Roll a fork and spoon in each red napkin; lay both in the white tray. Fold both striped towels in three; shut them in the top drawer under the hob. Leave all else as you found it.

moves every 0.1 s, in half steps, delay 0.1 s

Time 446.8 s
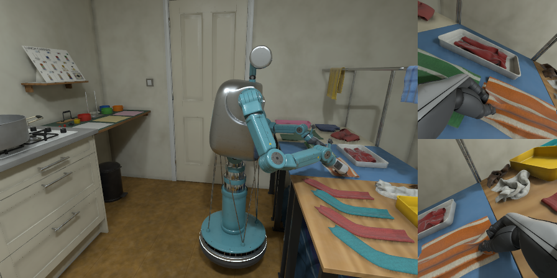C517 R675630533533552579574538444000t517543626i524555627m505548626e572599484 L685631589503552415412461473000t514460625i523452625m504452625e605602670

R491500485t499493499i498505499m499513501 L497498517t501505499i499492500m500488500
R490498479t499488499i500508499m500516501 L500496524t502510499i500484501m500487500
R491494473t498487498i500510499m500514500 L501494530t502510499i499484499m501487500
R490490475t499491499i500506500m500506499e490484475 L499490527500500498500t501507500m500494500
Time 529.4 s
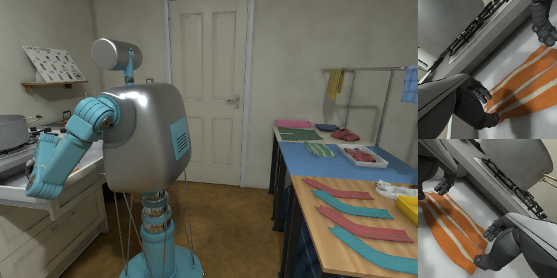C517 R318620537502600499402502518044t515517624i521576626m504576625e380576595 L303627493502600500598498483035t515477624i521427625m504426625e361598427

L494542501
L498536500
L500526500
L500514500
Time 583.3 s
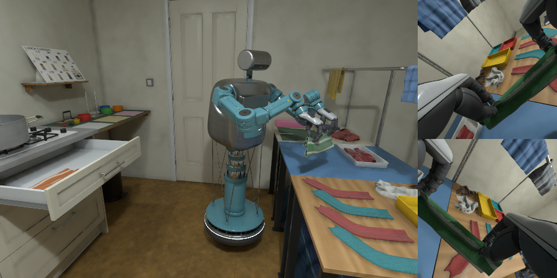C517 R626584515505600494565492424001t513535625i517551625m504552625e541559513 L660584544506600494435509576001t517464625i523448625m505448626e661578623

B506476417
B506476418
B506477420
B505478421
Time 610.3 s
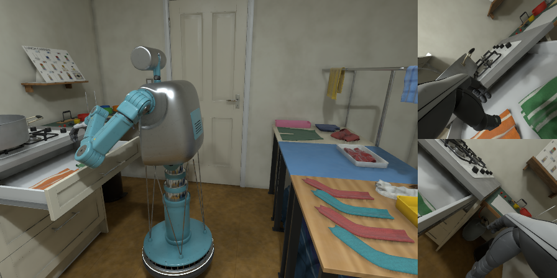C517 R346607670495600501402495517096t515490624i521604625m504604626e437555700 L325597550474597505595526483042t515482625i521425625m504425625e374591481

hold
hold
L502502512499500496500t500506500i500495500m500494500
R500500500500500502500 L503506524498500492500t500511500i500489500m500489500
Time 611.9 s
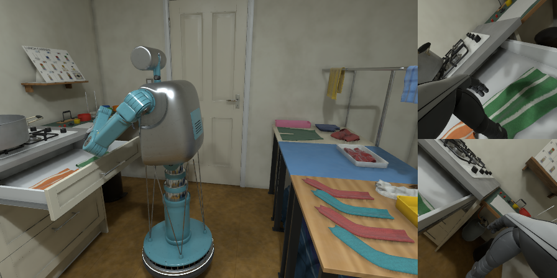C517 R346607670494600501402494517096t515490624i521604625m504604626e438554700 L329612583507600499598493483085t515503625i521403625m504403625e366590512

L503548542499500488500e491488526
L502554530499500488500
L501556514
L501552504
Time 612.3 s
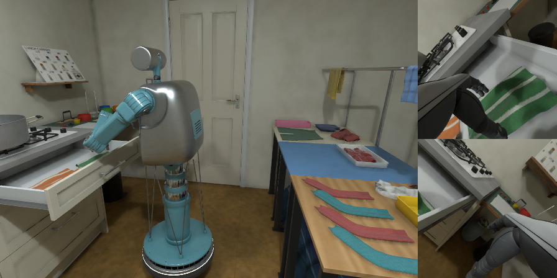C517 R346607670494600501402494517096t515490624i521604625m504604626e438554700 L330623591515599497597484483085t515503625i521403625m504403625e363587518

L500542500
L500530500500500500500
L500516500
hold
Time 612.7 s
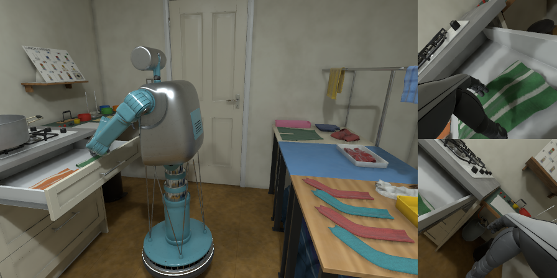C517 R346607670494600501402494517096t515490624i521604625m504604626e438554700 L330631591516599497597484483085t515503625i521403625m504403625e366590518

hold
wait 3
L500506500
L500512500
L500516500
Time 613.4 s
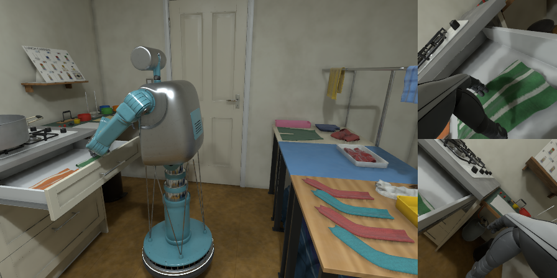C517 R346607670494600501402494517096t515490624i521604625m504604626e438554700 L330632591516599497597484483085t515503625i521403625m504403625e366591518

L500514500
L500514500
L500514500
hold
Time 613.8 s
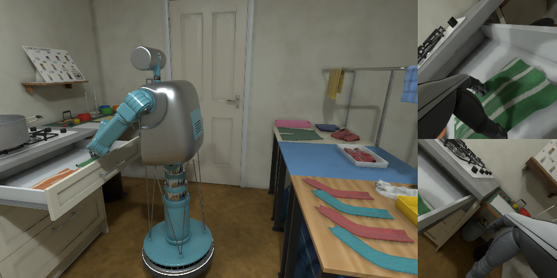C517 R346607670494600501402494517096t515490624i521604625m504604626e438554700 L330635591516599497597484483085t515503625i521403625m504403625e367591518

hold
L498504500
L494504501
L490504502
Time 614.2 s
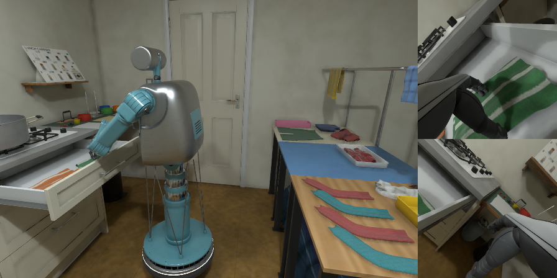C517 R346607670494600501402494517096t515490624i521604625m504604626e438554700 L330635591515599498597485483084t515503625i521403625m504404625e367592518

L488504501
L486504501
L486504501
L486504503m500498501
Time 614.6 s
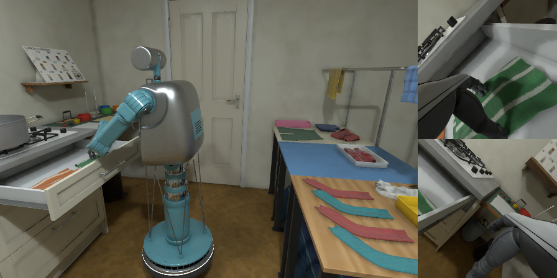C517 R346607670494600501402494517096t515490624i521604625m504604626e438554700 L327635592515599498597485483084t515503625i521404626m504404625e367591519

L486504503
L486504501m499497501
L486504501
L488504501m499496500
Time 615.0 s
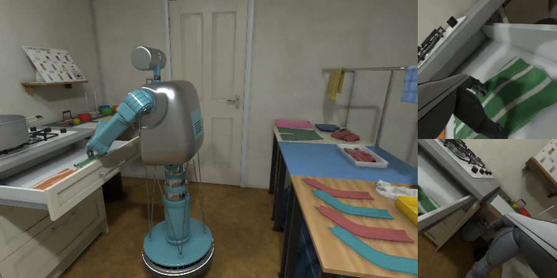C517 R346607670494600501402494517096t515490624i521604625m504604626e438554700 L324635592515599498597485483084t515503625i521403626m504405626e366590520

L492504500m500496500
L496504499m500496500
Lm500496500
hold
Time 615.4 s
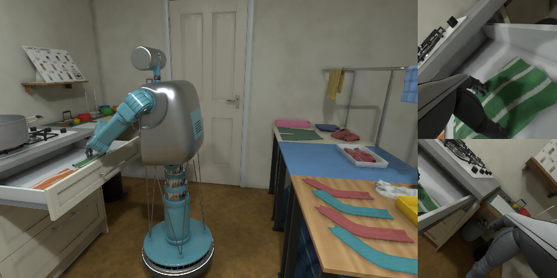C517 R346607670494600501402494517096t515490624i521604625m504604626e438554700 L323635593515599498597485483085t515503625i521403625m504403625e366589520

hold
R498500488t500507501i500493501m500495500 L500498500t500495500i500505500m500505500
R494500473t500513501i500488501m500490500 L500490498t500490500i500511500m500511500
R489500457i500487500m500489500 L500480498t500489500i500511500m500512500
R488500443500500502500i500490500m500489500e463518489 L501470496t500490500i500511500m500512500
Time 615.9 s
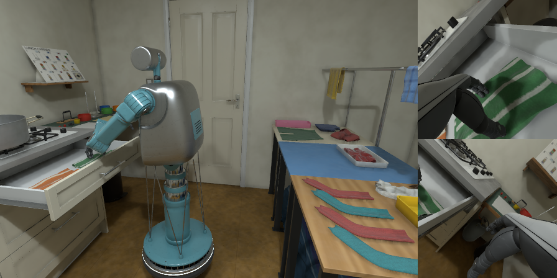C517 R346607666494600501402494517084t514497624i521595626m504598626e436555699 L323634592515599497597484483071t515497625i521411626m504410625e365589520

R486502433i500490500m500488500 L502464491500500502500t500490500i500512500m500512500
R485502428500500502500t501499499i500489500m500488500 L503464485501500506500t500490500i500512500m500512500e489490478
R484502426500500502500t500487498i500490500m500488500 L503470477502500508500t500490500i500512500m500512500
R484502424i500489500m500488500 L502474469502500508500t500491500m500511500
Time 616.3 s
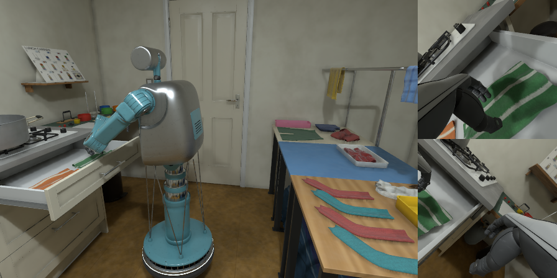C517 R343607654493600501402493518066t515504625i521584626m504585626e427561696 L323628591513599498598486483049t515486625i521423626m504422626e364587518

R484504424500500502500t500491499i500490500m500488500 L501480465500500508500t500490500i500506500m500505500
R484504424t500508500i500499499m500501499 L501482465500500508500t500500499i500502500
R484506426500500502500t500502500i500497500m500498500 L502484463502500508500t500493499i500508499m500504499
R484510426500500502500t500506500i500497500m500497500 L502486461502500508500t500497500i500502500m500502500
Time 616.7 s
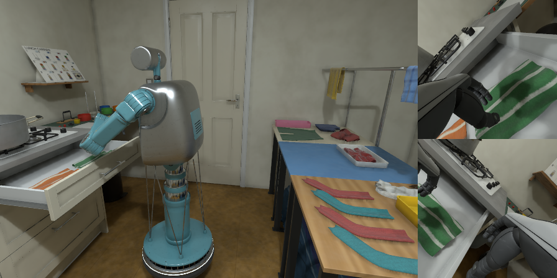C517 R339608636491600501402491518062t515497625i521573625m504575625e415568689 L323622583506600499598494483031t515477624i521431626m504431626e363588510

R485516428500500502500t500507499i500496500m500495500e449526453 L502492461502500508500t500493499i500504499m500502499
R485524430500500502500t500510500m500496500e455524452 L502496461502500508500t499500500i500498500m500499500
R486532433t500510500 L504502462502500510500t499500500
R488542441500500502500t500511500 L507510464501500512500t500501501
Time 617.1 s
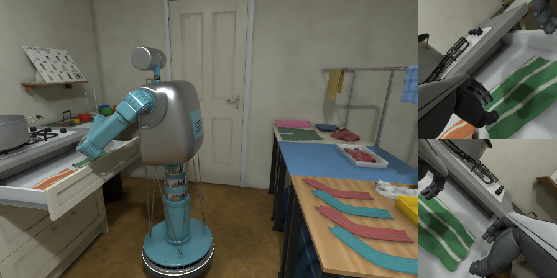C517 R335612621490599502402490518050t515505625i521570625m504570625e405574679 L324621574500600501598500483023t515473624i521435625m504433625e365589501

R491550457t500512500 L508518468501500512500
R494554473t500512500 L507520474502500510500
R499546486t500503500i500499500 L505518483502500508500
R500534492t501509499i500494499m500497499 L504514489501500506500
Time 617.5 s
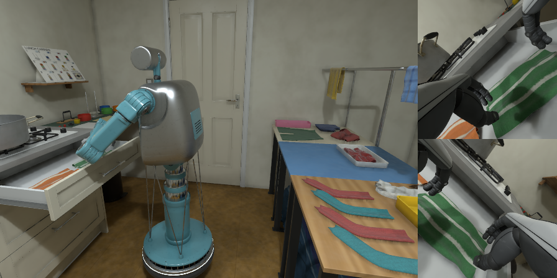C517 R334622612490599502402490518037t515518625i521570625m504570625e401580671 L325624568492600502598508483025t515473625i521434625m504433625e368591493

R500520498t500503500i500501500m500501500 L503506493
Rt500504500i500499500m500500499
Rt500502500i500503500m500502500
hold
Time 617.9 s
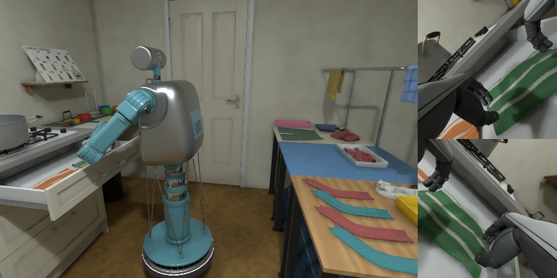C517 R334626612489599502402489518031t515523625i521569625m504570625e402583669 L325625567490599502598510483025t515473625i521434625m504433625e370591490

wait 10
R500506500 L500508500
R498514500 L500514500
R498522500 L500522500
R500528500e502504498 L500528500
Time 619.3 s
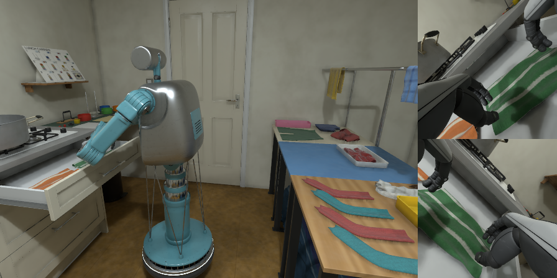C517 R334627612489599502402489518031t516523624i521569625m504570625e402583669 L325627567490599502598510483025t515473625i521434625m504433625e370592490

R500530498 L500530500
R498530500 L500530500
R498530498 L500530500
R498530500 L502530500e504504497
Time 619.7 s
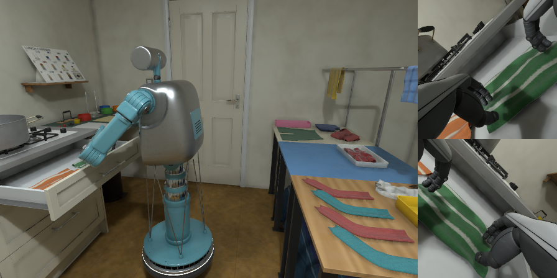C517 R333633612489599502402489518031t516523624i521569625m504570625e403584668 L325633567490599502598510483025t515473625i521434625m504433625e372594490

R498524498 L502526500
R500518500 L500518498
R500512500 L500514498
hold
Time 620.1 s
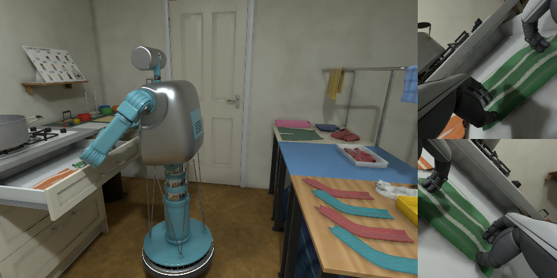C517 R333637612489599502402489518030t515525624i521569625m504570625e404586667 L325637567490599502598511483024t515473625i521434625m504433625e373594490

Lt500501500
Rt501498501
hold
Rt501503500i500497500m500496500 Lt500496500i500504500m500504500
Rt501504500
Rm500496500 Li500504500m500505500
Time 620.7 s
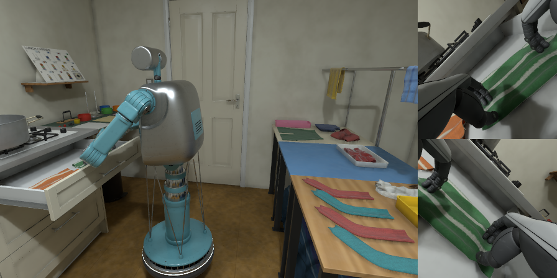C517 R333637612489599502402489517029t515525624i521569625m504570625e404586667 L325637567490599502598510483023t515472624i521434625m504433625e373594490

Rt500503500i500497500m500496500 Lt500497500i500504500m500505500
Rt500503500i500497500m500496500 Li500504500m500505500
Rm500496500 Lt500498501i500504500m500505500
Ri500497500m500496500 Li500505500m500505500
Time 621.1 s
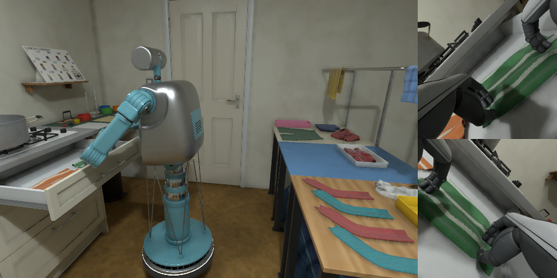C517 R333637612489599502402489517020t515529624i521565625m504564625e404586667 L325637567490599502598510483013t515467624i521439625m504440625e373594490

Rt500502500i500497500m500496500 Lt500498501i500505500m500505500
Ri500497500m500496500 Lt501497500i500505500m500505500
Ri500496500m500495500 Lt501496500i500505500m500505500
Rt500502501m500495500 Lt501496500i500505500m500505500
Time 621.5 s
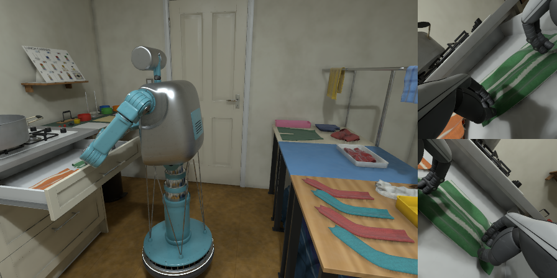C517 R333637612489599502402489518014t515532624i521562625m504560625e404586667 L325637567490599502598510483004t515464624i521445625m504445625e373594490

Ri500496500m500495500 Li500506500m500505500
Rt500502501i500496500m500495500 Lt500501500i500507499m500506500
Rt500504500i500496500m500494499 L500512498t501495499m500503499
Rt500505500i500495500m500494499 Lt502485495i499510496m501505497
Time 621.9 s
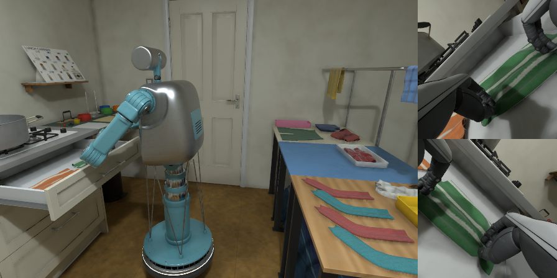C517 R333637612489599502402489517009t515533624i521558625m504555626e404586667 L325637567490599502598511483000t515463625i521448626m504449626e373594490

Rt500506500i500495500m500494499 Lt503477492i498514494m501507496
Rt500501500i500494500m500494500 Lt503476491i498515493m501508495
Ri500493499m500494499
Ri500492498m500498498
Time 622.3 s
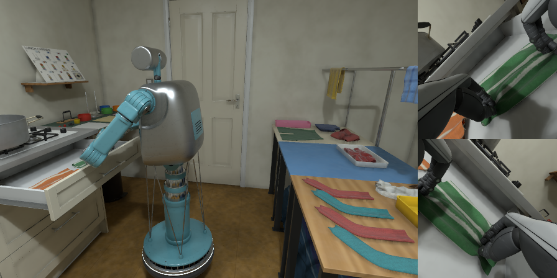C517 R333637612489599502402489517004t515535625i521555626m504552627e404586667 L325637567490599503598511483000t515462625i521449626m504450626e373594490

Rt501508498i500495498m501496498
Rt502516495i499491496m501494496
Rt502524492i498487494m501491496
Rt503525491i498485493m501490495
hold
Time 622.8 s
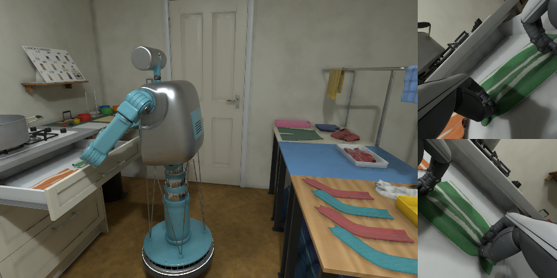C517 R333637612489599502402489518001t515535625i521552626m504550626e404586667 L325637567490599503598511483000t514462625i521449626m504450626e373594490

Rm500490495
hold
hold
hold
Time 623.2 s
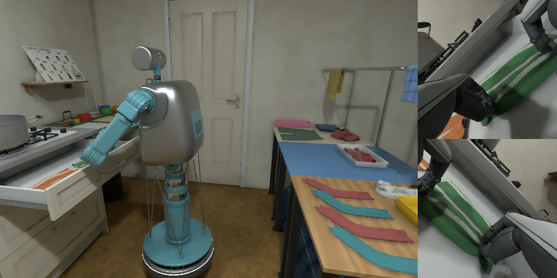C517 R333637612489599502402489518000t515536625i522552626m504550626e404586667 L325637567490599503598511483000t514462625i521449626m504450626e373594490

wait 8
R500506502 L500508498
R500502502 L498504498
R498494502i497486494 L496496499m501508496
R496488503 L494488499
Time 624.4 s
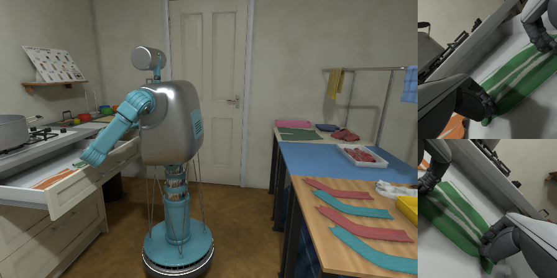C517 R333637612489599502402489518000t515536625i522551625m503550626e404586667 L325637567490599502598510483000t515462625i521450625m504450625e373594490

R494482501 L494482499
R494480501i500485494 L494480499
R492480502 L494482499
R492482502 L492482502
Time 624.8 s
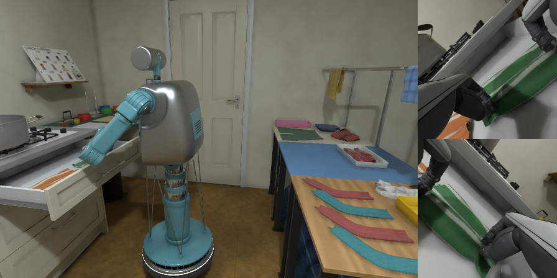C517 R331633612489599502402489518000t514536625i521551626m503550626e403585668 L324633567490599502598510483000t515460624i521453624m504451625e372593490

R494482501 L493482504
R494482501 L493482504
R492482502e491486504 L492482502
R492484502 L492482500
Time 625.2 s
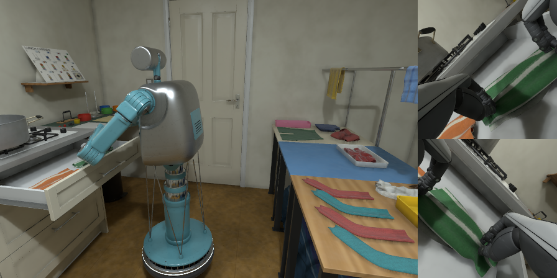C517 R330629612489599502402489518000t515536625i522551626m503550626e401584668 L322629568490599502598510483000t515460624i521452624m504450625e370592491

R494486501 L494486501
R496490501 L496490501
hold
hold
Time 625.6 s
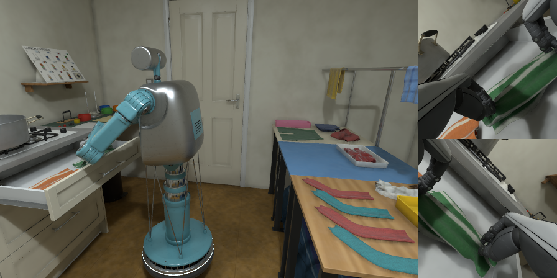C517 R329627613489599502402489518000t515536625i522551626m503550626e400582668 L321627568490599502598510483000t515460624i521452624m504450625e369591492

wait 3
R496496501 L496496501
R492490502 L492492502
R488484502 L486486503
R486482503 L484482503
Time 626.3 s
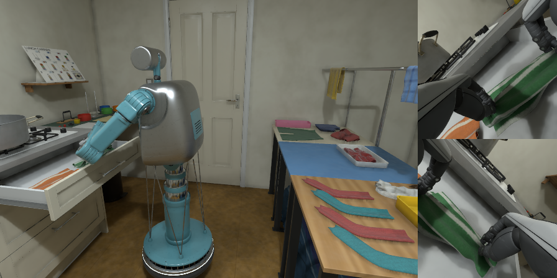C517 R328626613489599502402489518000t515536625i522551626m503550626e399581668 L320626568490599502598510483000t515460624i521452624m504451625e368591492

R484480503 L484478503
R482480504 L482478504
R482478504 L482478504
R484478501 L482480504e484484503
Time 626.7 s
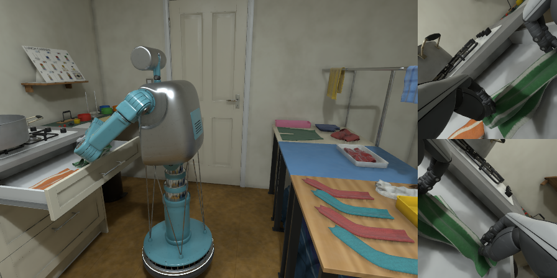C517 R325621613489599502402489518000t515536625i522551626m503550626e397579668 L317621569490599502598510483000t515460624i521452624m504451625e366589493

R484478501 L482478502
R484480503 L482480502
R486484503 L486484503
R490488502 L490488502
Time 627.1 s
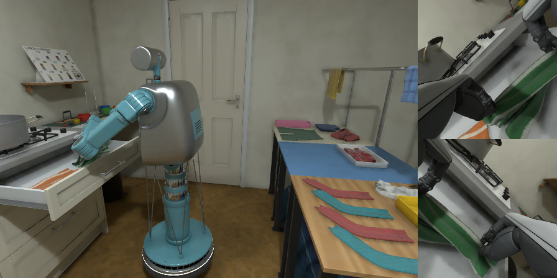C517 R321617614490599502402489518000t515536625i522551626m503550626e395577667 L313617569490599502598510483000t515460624i521452624m504451625e363586495

hold
R498498500
L500500500
hold
hold
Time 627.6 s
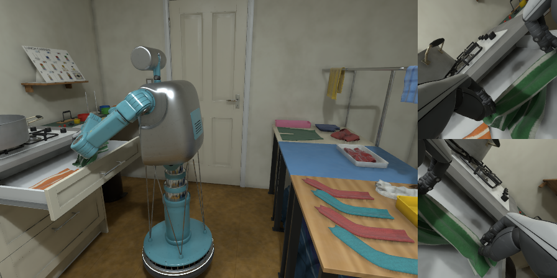C517 R320615614489599502402489518000t515536625i522551626m503550626e394576667 L312615569490599502598510483000t515460624i521452624m504451625e362585495

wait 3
R496500501 L498502500
R490500502 L496504501
R482500502500500498500 L496506501
R478502503499500496500 L498508500
R476504503499500496500 L502510500
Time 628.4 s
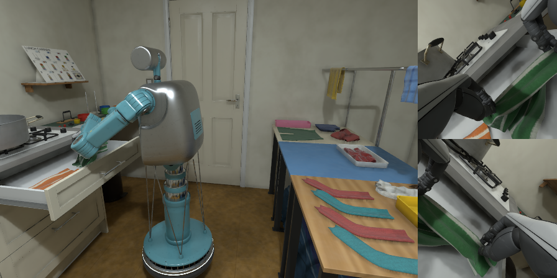C517 R318615615490599502402490518000t515536625i522551626m503550626e393576666 L311616570490599502598510483000t515460624i521452624m504451625e363585495

R476508503499500494500 L508510498
R482516504499500494500 L510508498
R492522502499500494500e494496493 L512508498
R504524499498500492500 L512510498
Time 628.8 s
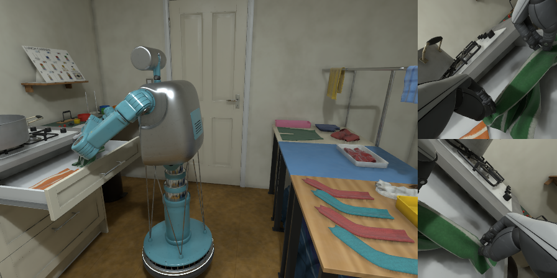C517 R313617615494600501402494518000t515536625i522550626m503550626e391575664 L312618569490599502598510483000t515460624i521452624m504451625e363586495

R512520498498500490500 L512510498
R520518496498500490500 L510510498
R524512497498500492500 L510510498
R526510497498500492500 L512512498
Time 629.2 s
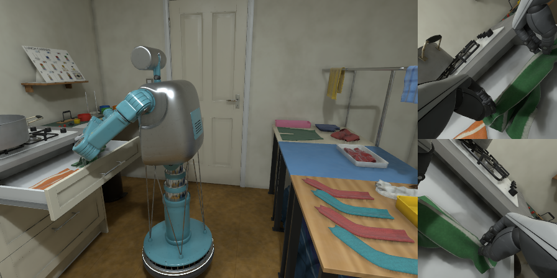C517 R316622615501600500402501518000t515536625i522550626m503550626e391575663 L315620569490599502598510483000t515460624i521452624m504451625e365587494

R525510495498500490500 L512510498
R527510494498500490500 L510510498
R528510496498500490500m502490495 L510510500
R528510496498500490500 L510510500
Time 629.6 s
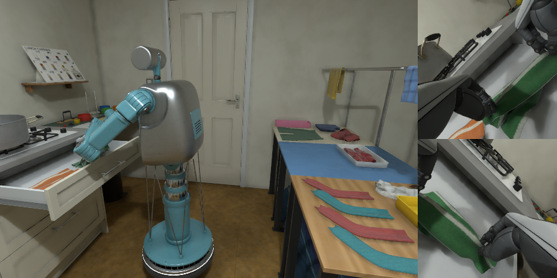C517 R322624614507600499402507518000t515536625i522550626m503550626e393577664 L317622568490599502598510483000t515460624i521452624m504451625e366588493

R526510497500500490500 L510510498
R523508495500500492500 L510510498
R522506495498500492500 L508508498
R518506498499500494500 L506506499
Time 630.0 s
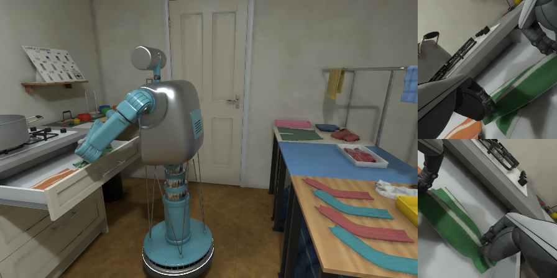C517 R327626613513599498403514518000t515536625i522550626m503550627e394578665 L319624568490599502598510483000t515460624i521453624m504451625e368590492

R512504499499500496500 L506504499
hold
R502500500500500498500 L500502500
hold
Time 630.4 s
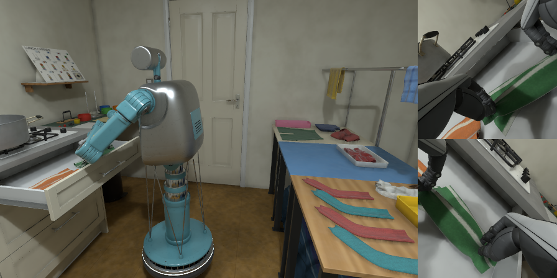C517 R330627612516599497403517518000t515536625i522550626m503550627e395578665 L320625568490599502598510483000t515460624i521453624m504451625e368590492

hold
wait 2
R500502500 L502500500
R500506500 L502502500
R498512500 L502504500
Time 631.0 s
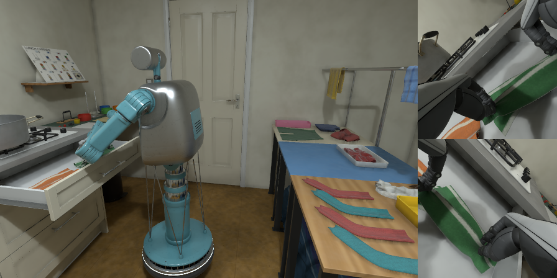C517 R330627612517599497403517518000t515536625i522550626m503550627e394578665 L320625568490599502598510483000t515460624i521453624m504451625e368590492

R498516500 L500506500
R498518500 L502506500
R498518500500500502500 L502506500
R498516500501500506500 L502506500
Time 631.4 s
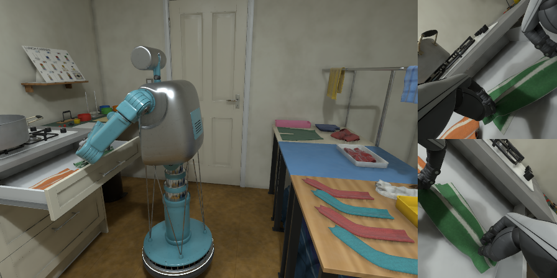C517 R330630612517599497403517518000t515536625i522550626m503550627e395579664 L321627568490599502598510483000t515460624i521453624m504451625e369591492

R498512500501500506500 L502508500
R498510500502500508500 L502508500
R496508501502500508500 L502506500
R498508500500500508500 L502506500
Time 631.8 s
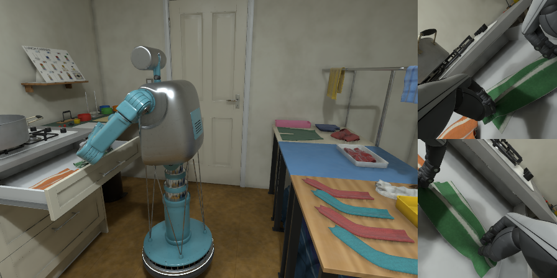C517 R329633613512599498402512518000t515536625i522550626m503550627e396581664 L321628568490599502598510483000t515460624i521453624m504451625e369591492

R500508500499500506500 L504508499
R500508500501500506500e503500505 L504508499
R500506500502500508500 L502506500
R500506500502500508500 L502506500
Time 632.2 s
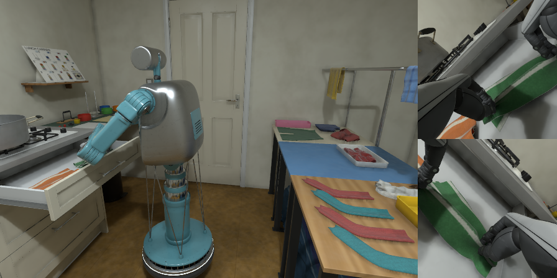C517 R329634613507600499402507518000t515536625i522550626m503550627e397582665 L322630568490599502598510483000t515460624i521453624m504451625e370592492

R502506500501500506500 L502506500
R502506500502500508500 L502508500
R502508502502500508500 L502508500
R502508502501500506500 L502506500
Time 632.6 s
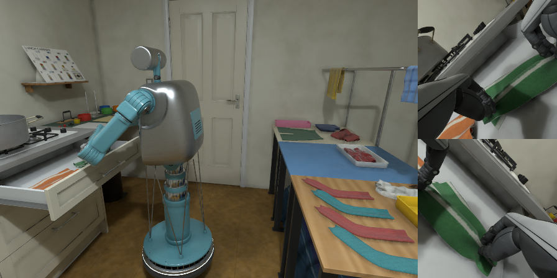C517 R329635612501600500402501518000t515536625i522550626m503550627e399583666 L322631568490599502598510483000t515460624i521453624m504451625e371593491

R502506502501500506500 L502506500
R502504500501500506500 L502506500
R500504500501500506500 L502506500
R500504502501500506500 L500504500
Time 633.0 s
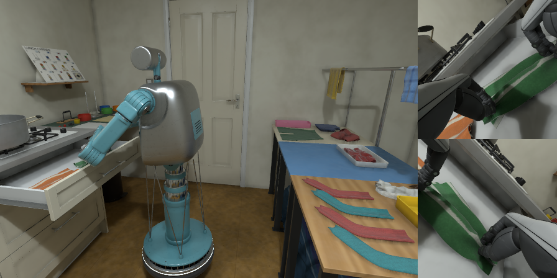C517 R329636612497600500402497518000t515536625i522550626m503550627e400584666 L322632568490599502598510483000t515460624i521453624m504451625e371593491

L500504500
hold
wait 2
R502506502t502521492i497489495m501492495
R502506502500500502500t501509496i498500498m501502498
